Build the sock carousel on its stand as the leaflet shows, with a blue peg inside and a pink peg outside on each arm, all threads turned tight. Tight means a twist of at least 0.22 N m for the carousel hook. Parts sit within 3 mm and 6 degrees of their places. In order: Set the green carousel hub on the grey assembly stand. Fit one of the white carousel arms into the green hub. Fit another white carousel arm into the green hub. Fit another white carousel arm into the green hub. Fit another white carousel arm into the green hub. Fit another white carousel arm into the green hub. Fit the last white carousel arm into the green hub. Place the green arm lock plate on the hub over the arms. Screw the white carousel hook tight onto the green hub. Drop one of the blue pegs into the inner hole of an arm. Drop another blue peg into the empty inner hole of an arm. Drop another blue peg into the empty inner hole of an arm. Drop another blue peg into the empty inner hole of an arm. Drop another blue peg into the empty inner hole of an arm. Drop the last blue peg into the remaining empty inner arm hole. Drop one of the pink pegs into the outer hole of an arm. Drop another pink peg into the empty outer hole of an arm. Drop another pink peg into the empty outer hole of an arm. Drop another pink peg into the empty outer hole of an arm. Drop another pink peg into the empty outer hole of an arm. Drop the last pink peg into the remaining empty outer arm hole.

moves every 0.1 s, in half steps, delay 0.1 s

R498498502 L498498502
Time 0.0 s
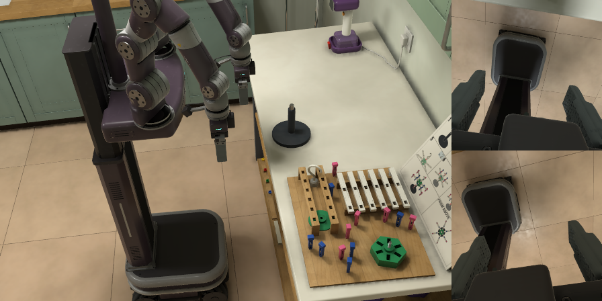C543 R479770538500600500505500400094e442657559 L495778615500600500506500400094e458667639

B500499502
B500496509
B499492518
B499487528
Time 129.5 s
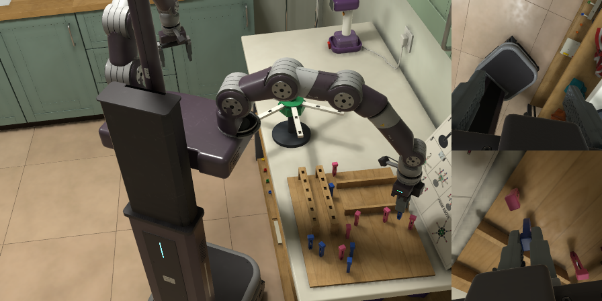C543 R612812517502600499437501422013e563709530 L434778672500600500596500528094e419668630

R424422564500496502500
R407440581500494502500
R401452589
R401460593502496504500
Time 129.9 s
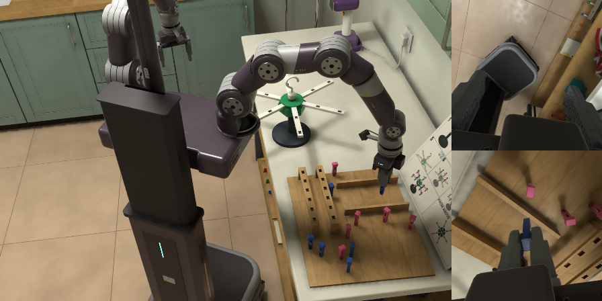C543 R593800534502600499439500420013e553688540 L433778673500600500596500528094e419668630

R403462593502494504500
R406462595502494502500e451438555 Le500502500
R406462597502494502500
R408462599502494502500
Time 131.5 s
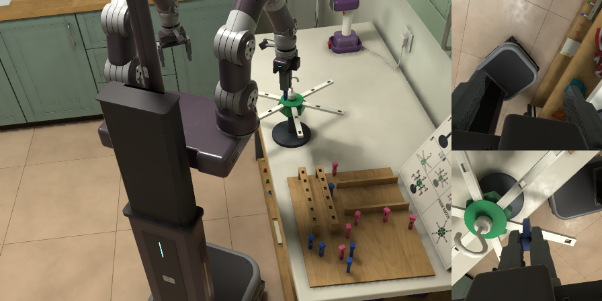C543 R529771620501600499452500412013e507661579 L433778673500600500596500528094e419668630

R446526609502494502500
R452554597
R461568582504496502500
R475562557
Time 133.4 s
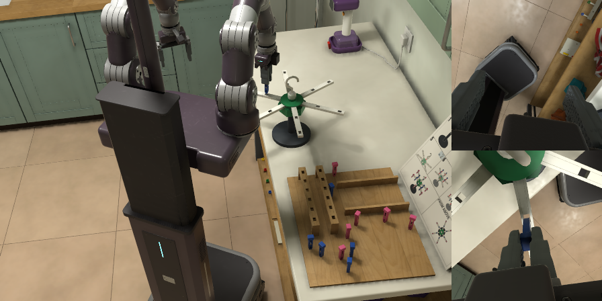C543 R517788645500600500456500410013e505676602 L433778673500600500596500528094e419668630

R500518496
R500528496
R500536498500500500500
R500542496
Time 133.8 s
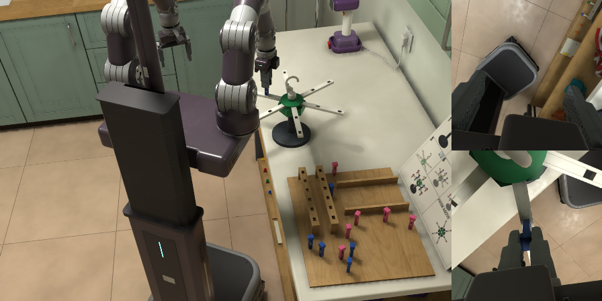C543 R517793645501600500456500410013e506680605 L433778673500600500596500528094e419668630

R498540496
R498530498
R500520498
R500510496
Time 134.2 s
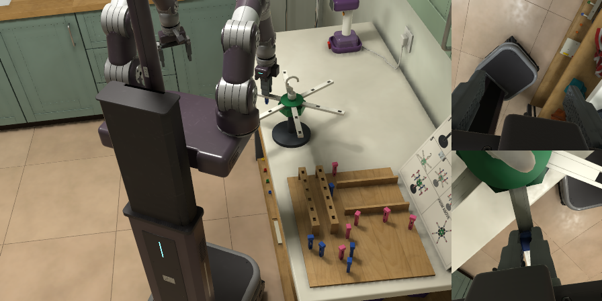C543 R517801645501600500456500410013e507684608 L433778673500600500596500528094e419668630

hold
hold
R500498498500500500513
hold
hold
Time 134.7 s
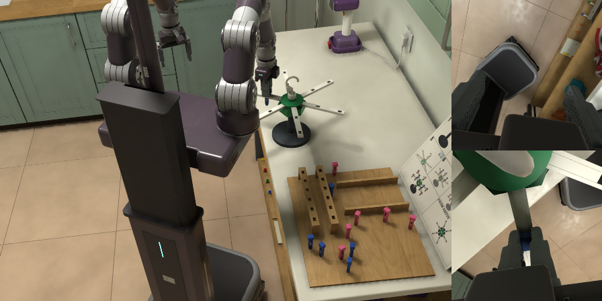C543 R517801645501600500456500410026e507685608 L433778673500600500596500528094e419668630

hold
R498494498
R498476498
R502452494
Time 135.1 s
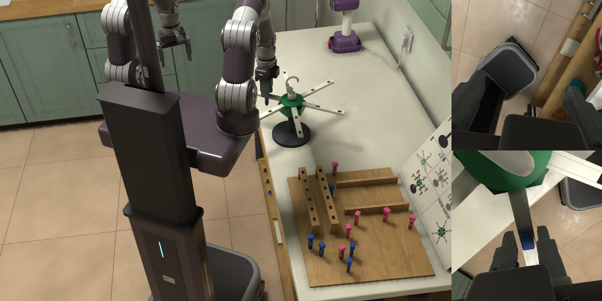C543 R517798645501600500456500410026e507683607 L433778673500600500596500528094e419668630

R513422479500502500500
R526400463500504500500
R535386450500504500500
R540388438498506500500
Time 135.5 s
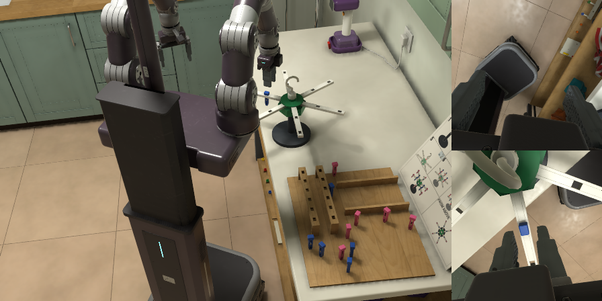C543 R522780638501600501454501411026e507670594 L433778673500600500596500528094e419668630

R551416421498508500500
R560454401498510500500
R562498387498512502500
R561528383496512500500
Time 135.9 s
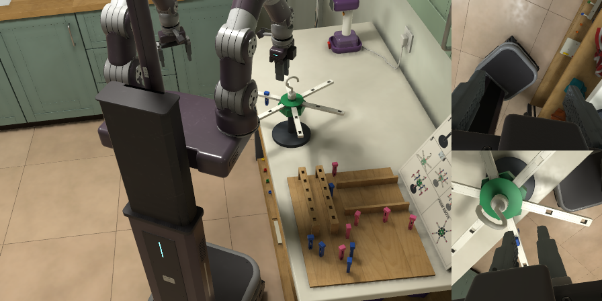C543 R534769619500600501448501415026e509661578 L433778673500600500596500528094e419668630

R557544379496512500500
R553546379498512500500
R547546376498512498500
R543546374498512498500
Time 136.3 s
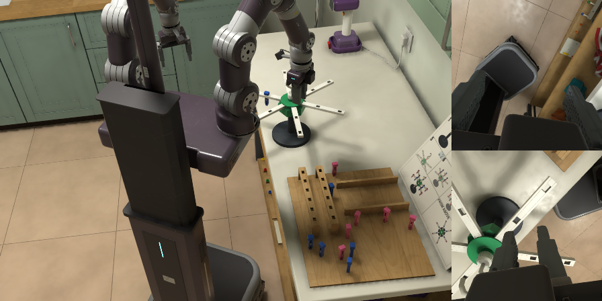C543 R547780592500600501440500420026e516663571 L433778673500600500596500528094e419668630

R537548372498512498500
R531548372498512498500
R525548371496512498500
R521546369496512498500
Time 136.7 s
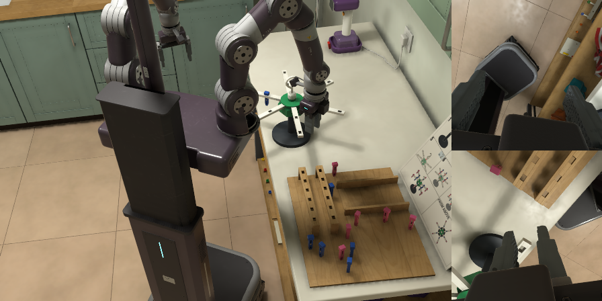C543 R554790565500600501433500425026e527667561 L433778673500600500596500528094e419668630

R517546369496512498500
R512548366498512498500
R506548366498512498500
R500546366496512500500
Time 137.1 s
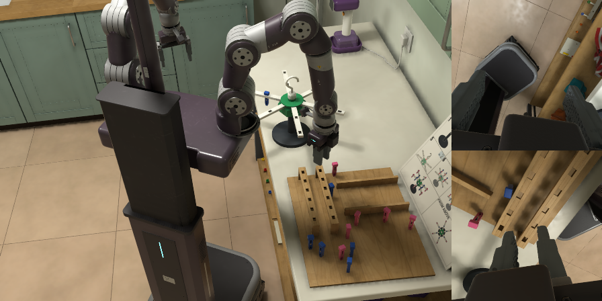C543 R556799541500600502428501431026e537675543 L434778673500600500596500528094e419668630

R496546366496512500500
R491546367496512500500
R487546367496512498500
R481548371496512500500
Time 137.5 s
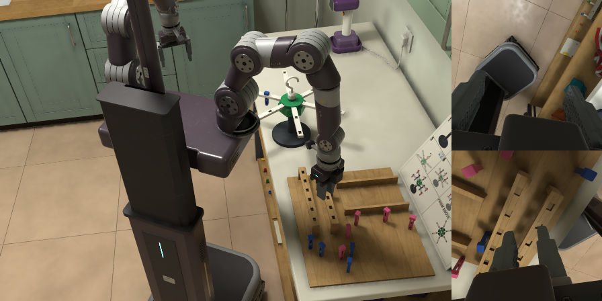C543 R555811510500600501422501438026e539684523 L434778672500600500596500528094e419668630

R479550379496510500500
R478548391498510500500
R481540417
R485530445496504500500
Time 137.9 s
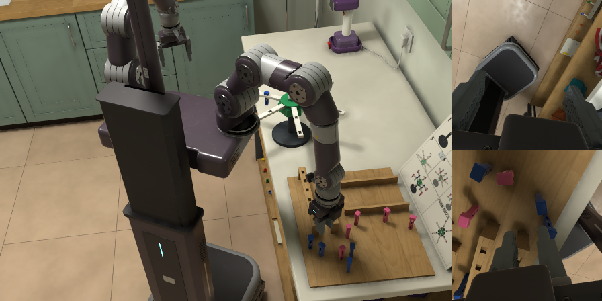C543 R551819492500600501418501442026e536695506 L433777672500600500596500528094e419668630

R491516473
hold
hold
hold
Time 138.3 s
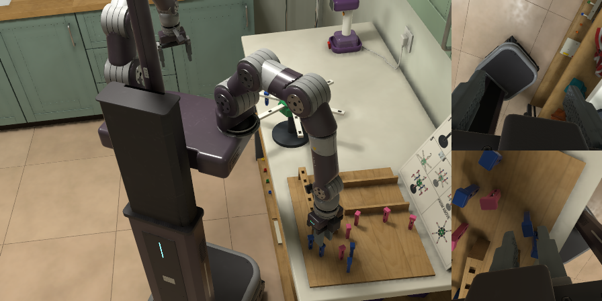C543 R551822488500600499418500443026e536697504 L433778672500600500596500528094e419668630

hold
hold
hold
R496498502
hold
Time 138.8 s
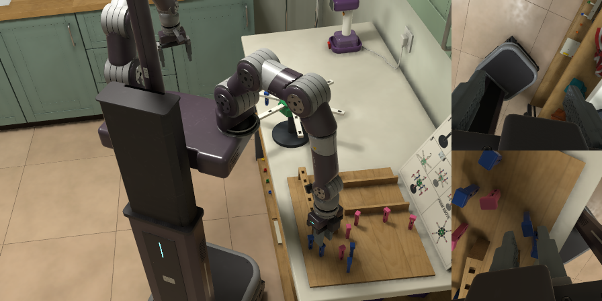C543 R550822488500600499418500443026e536697504 L433778672500600500596500528094e419668630

hold
hold
R500516500500504500500
R500532500500508500500
R498536500
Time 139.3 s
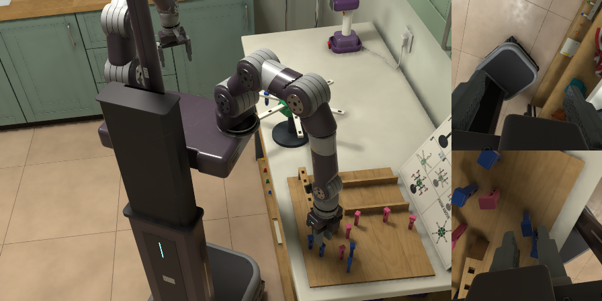C543 R550824488500600499417500445026e537700503 L433778672500600500596500528094e419668630

R498528500
R498514500
R498502500
hold
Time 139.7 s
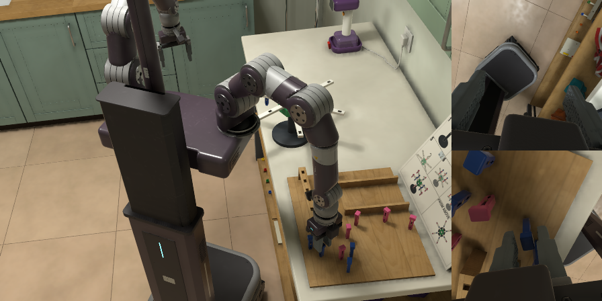C543 R550829488500600499416500446026e538704502 L434778672500600500596500528094e419668630

R498498502500500498474
hold
R498498500500500500500
hold
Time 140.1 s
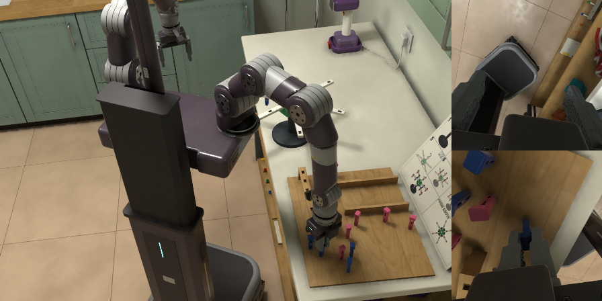C543 R550829488501600499416500446013e537704502 L433778672500600500596500528094e419668630

hold
hold
R500478504
R503456512500498500500
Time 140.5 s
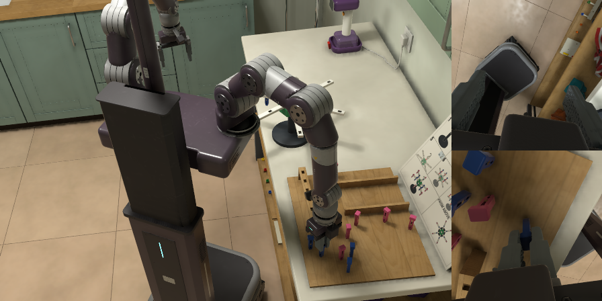C543 R550829488500600500416500446013e537703502 L433778672500600500596500528094e419668630

R516438539500490500500
R526428568502480500500
R533424590502472500500
R534428604502468500500
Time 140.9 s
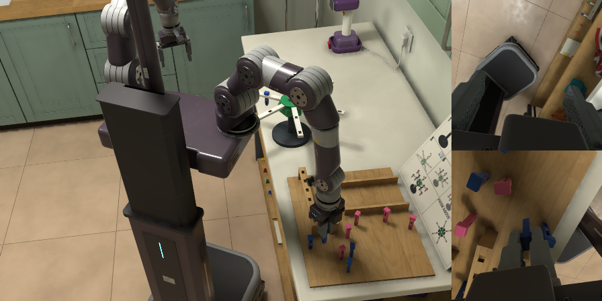C543 R554815498501600499422500438013e538689514 L433778672500600500596500528094e419668630

R533440616502464500500
R529452624502462500500
R523458627502460500500
R515458629504458500500
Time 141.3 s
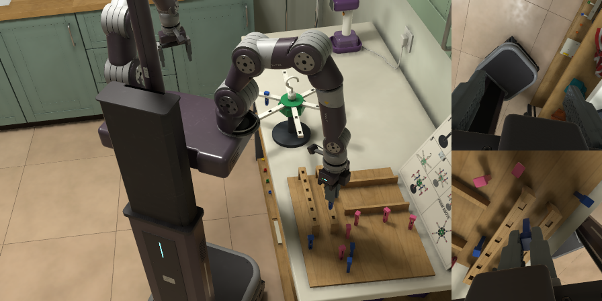C543 R561804522501600498440499420013e540679534 L434778672500600500596500528094e419668630

R505456628504458500500
R497456630504458502500
R487456629504456502500
R477456627504456500500
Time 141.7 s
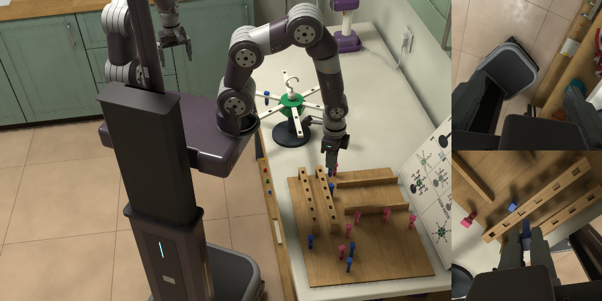C543 R563795549501600499467499406013e535671552 L434778673500600500596500528094e419668630

R467456624502456500500
R457456622502456502500
R449458619504456502500
R439464615504456502500
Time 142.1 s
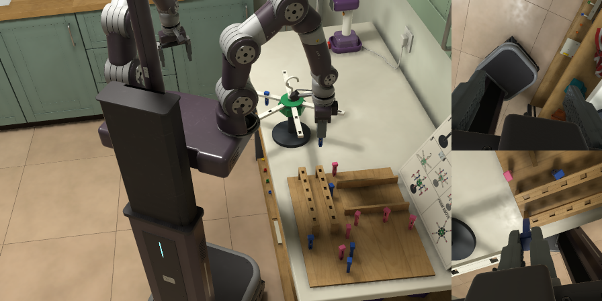C543 R556786576501600498498498400013e524665566 L433778673500600500596500528094e419668630

R430478612504456502500
R422490610504458502500
R414498605502458502500
R410502599502460504500
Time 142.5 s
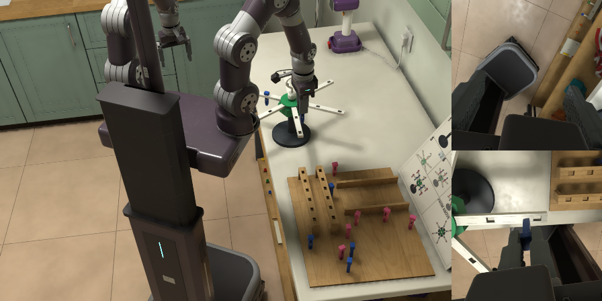C543 R541782599502600499528499404013e514664576 L433778673500600500596500528094e419668630

R409508589504462504500
R413512577504468502500
R435518554502476502500
R458520532502484502500
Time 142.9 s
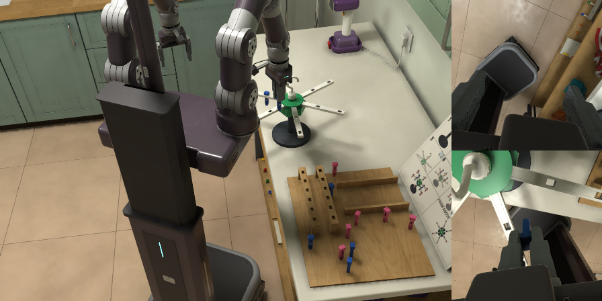C543 R523784617502600500551499414013e507666586 L433778673500600500596500528094e419668630

R479514513
R494504504502498502500
hold
hold
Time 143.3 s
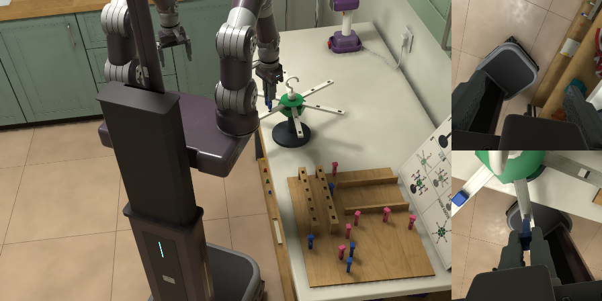C543 R519786620500600501556500417013e506668588 L433778673500600500596500528094e419668630

hold
hold
R498504498
R500508498498500498500
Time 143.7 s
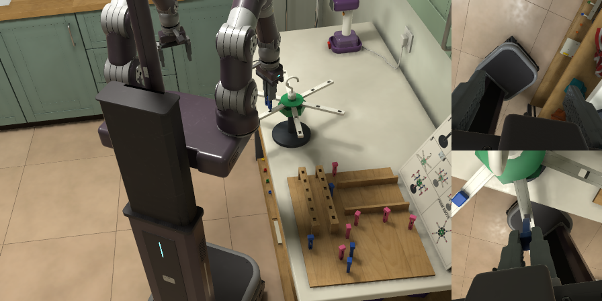C543 R519787620500600500556500417013e507668589 L433778673500600500596500528094e419668630

R500514498
R500518498
R500528498
R500536498
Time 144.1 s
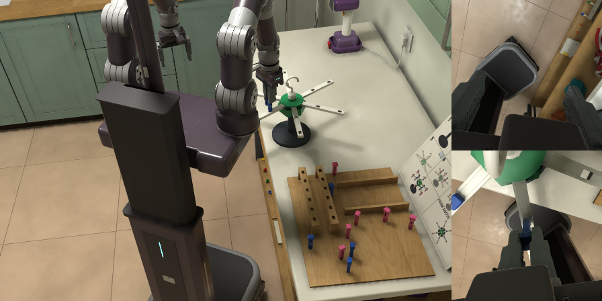C543 R519791620501600499556499417013e508671592 L433778673500600500596500528094e419668630

R500542498
R500540498
R500530498
R500518498
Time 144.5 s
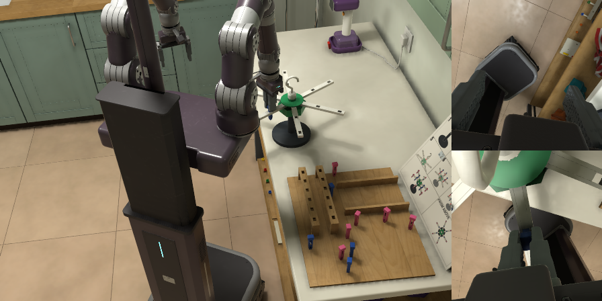C543 R519800620501600500556499417013e510677597 L433778673500600500596500528094e419668630

R500508498
hold
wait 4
R500498496
hold
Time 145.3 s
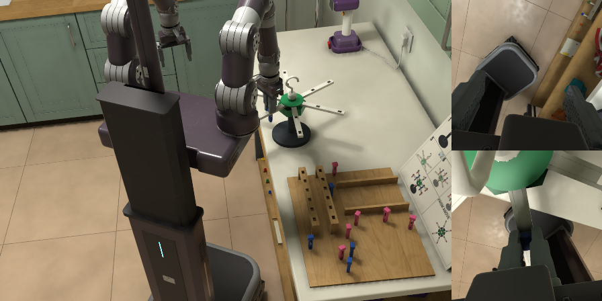C543 R519801620501600500556499417013e510678598 L433778673500600500596500528094e419668630

hold
hold
R500498498500500500513
hold
hold
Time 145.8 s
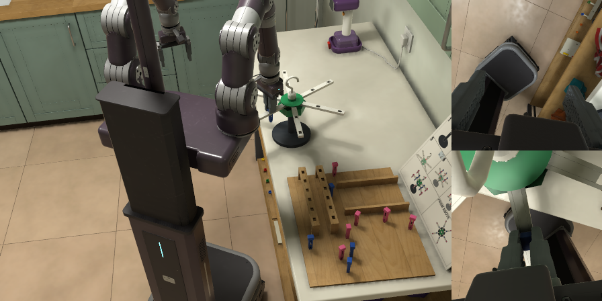C543 R519801620501600500556499417026e510677598 L433778673500600500596500528094e419668630

R498500498
R498488498
R500466496
R519456475502496500500
